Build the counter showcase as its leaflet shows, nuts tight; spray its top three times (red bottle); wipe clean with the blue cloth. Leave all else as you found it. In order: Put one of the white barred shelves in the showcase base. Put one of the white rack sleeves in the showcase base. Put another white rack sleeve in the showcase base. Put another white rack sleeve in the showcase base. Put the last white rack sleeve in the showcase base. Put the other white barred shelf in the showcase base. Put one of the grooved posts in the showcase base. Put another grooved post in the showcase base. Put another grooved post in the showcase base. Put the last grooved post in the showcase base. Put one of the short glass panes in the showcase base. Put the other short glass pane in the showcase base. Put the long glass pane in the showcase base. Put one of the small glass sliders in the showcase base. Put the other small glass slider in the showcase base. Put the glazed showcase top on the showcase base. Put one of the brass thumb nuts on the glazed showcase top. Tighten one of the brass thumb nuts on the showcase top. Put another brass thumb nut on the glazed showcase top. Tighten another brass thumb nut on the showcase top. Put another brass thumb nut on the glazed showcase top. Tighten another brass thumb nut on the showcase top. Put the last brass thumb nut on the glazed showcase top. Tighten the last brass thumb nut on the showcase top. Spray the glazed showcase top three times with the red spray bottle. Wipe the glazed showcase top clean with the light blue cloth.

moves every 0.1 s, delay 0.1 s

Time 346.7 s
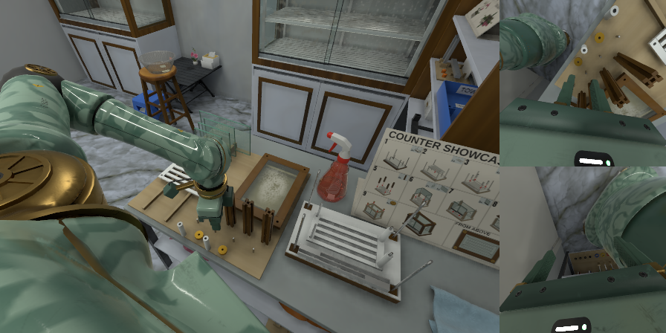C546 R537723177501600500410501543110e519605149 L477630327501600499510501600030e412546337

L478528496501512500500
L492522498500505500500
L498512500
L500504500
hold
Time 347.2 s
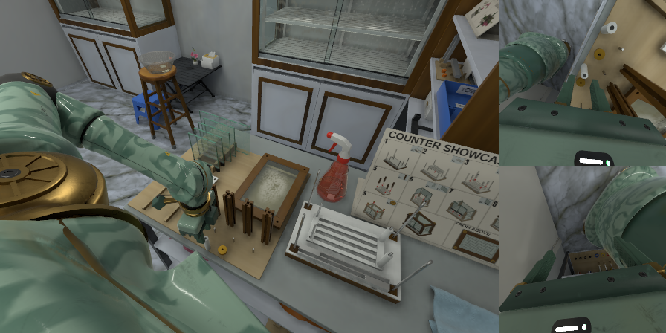C546 R537723177501600500410501543110e519605149 L469642325500600499525501597030e408548334

hold
L500507502501499500500
L500516504
L500519503
L500518501
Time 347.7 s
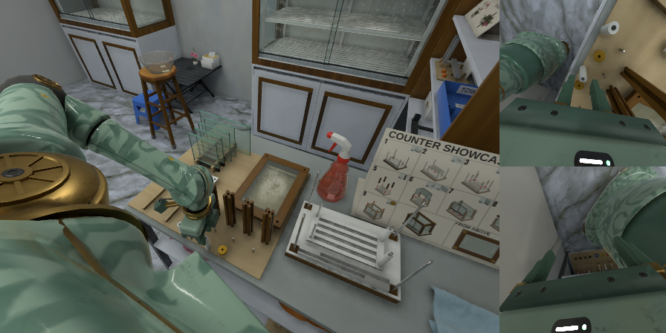C546 R537723177501600500410501543110e519605149 L469647326500600500524500597030e411550336

L500515500
L500510500
L500505500
L499501500501500500500
hold
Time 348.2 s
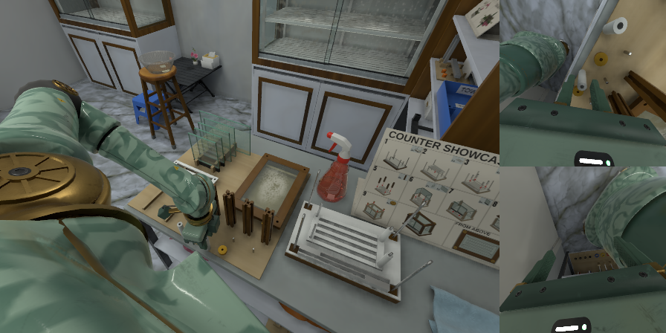C546 R537723177501600500410501543110e519605149 L469652327500600500524500597030e413552337

L500500500500500500481
hold
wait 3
L500499500500500500495
hold
hold
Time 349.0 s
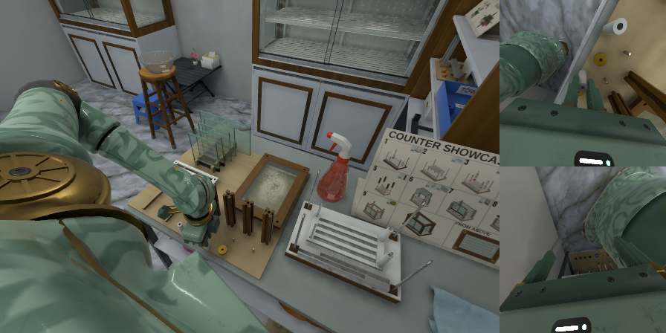C546 R537723177501600500410501543110e519605149 L469652327500600501524499597015e413552337

hold
L500487499
L502473500
L509462504
L517456509500501500500
L523454512
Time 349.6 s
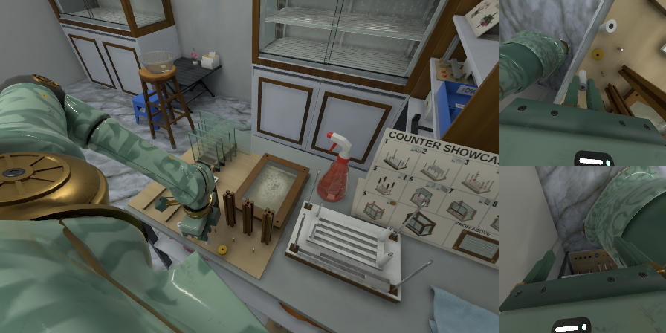C546 R537724178501600500410501543110e519605149 L471639328500600501524499597015e409548335

L526454514499501500500
L528453515
L528454515500502500500e517489513
L530458516
L532464517500502500500
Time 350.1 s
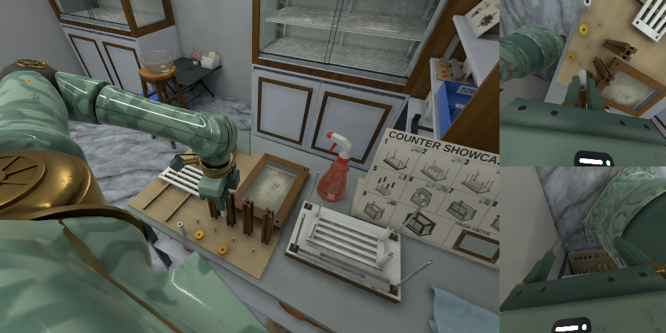C546 R537723177501600500410501543110e519605149 L484617335501600501526499596015e413544338

L531476516
L531487515500502500500
L537492516500503500500
L545491518501503500500
L549490519501503500500
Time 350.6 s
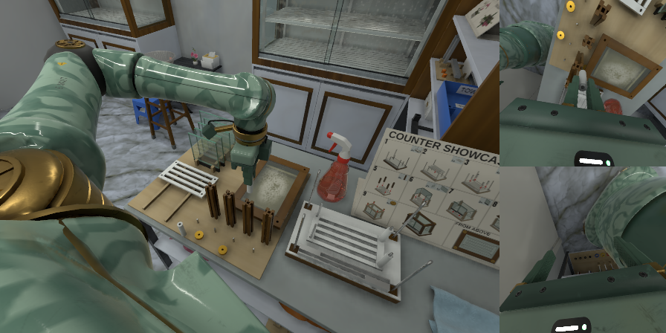C546 R537724177501600500410501543110e519605149 L502605343500600500530500595015e430540346

L551489519501503499500e548493509
L552488517501504499500e551492506
L552488513501505499500e552494502
L552488507501505499500e550494498
L550489501500505499500e548495495
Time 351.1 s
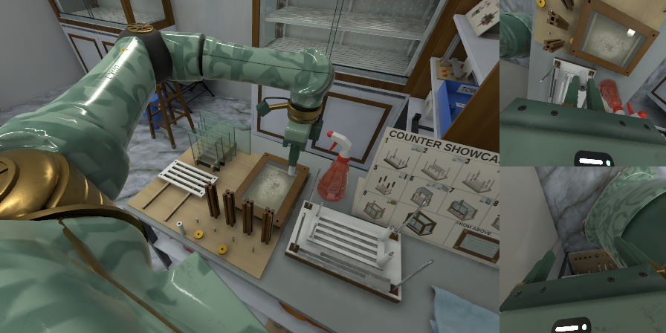C546 R537723177501600500410501543110e519604149 L532598353500600500538500592015e464535350

L542495496501504499500
L533502493501504499500
L525519492501504499500
L518537491500503500500
L511547493500502500500
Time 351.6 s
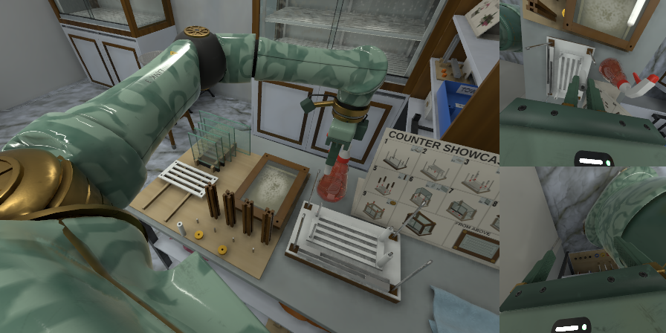C546 R537723177501600500410501543110e519605149 L551600350500600500545500589015e479537347

L506548495
L502540497
L500528499
L499515500
hold
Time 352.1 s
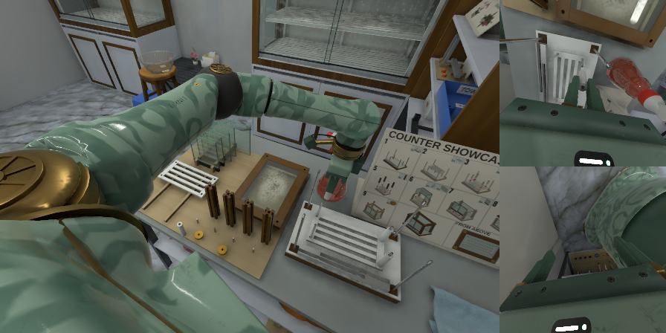C546 R537723177501600500410501543110e519605149 L555622347500600500546500589015e484551345

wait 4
L499500500
hold
hold
hold
L497504500500501500500
L494509501
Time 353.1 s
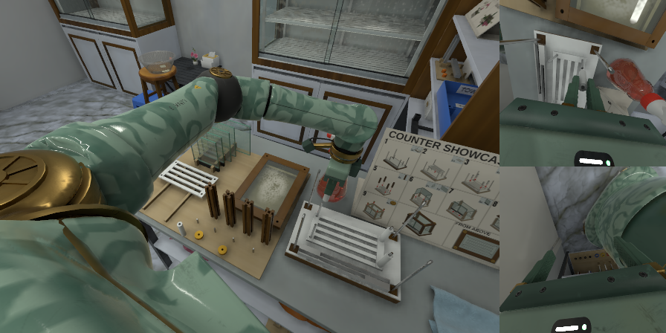C546 R537723177501600500410501543110e519605149 L554623347500600500546500589015e484551345

L495508501
L498505500500500499500
L500504500
L500505500
L500513500
